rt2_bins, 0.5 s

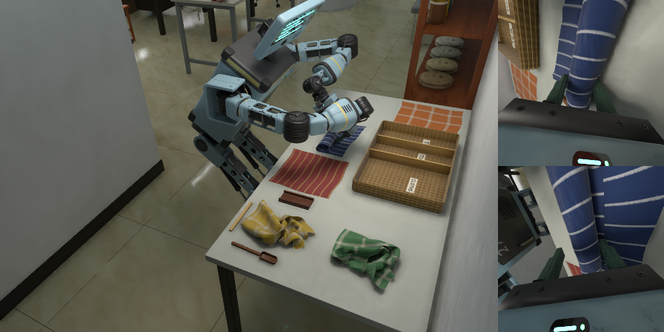R 461 -65 842, -61 1 -79, 79 0 -61, 66. L 454 78 835, 62 0 -79, -79 1 -62, 47. Base. Camera 907 -1525 1825, -41 69 -60, 88 47 -7

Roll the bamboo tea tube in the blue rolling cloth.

0 130 128 134 127 68 128 85 132 128 129 128 188 128 156 128 128 128
